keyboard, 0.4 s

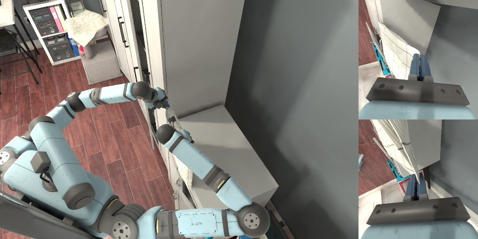R 27 949 578, 48 86 20, 79 -52 33, 3. L -78 962 828, 55 81 23, 74 -59 31, 3. Camera 2162, -1 79 61, 100 1 0

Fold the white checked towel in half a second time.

R> d49 r3 w20 i2 l4 x3 L> d48 r1 w20 i3 l7 x2
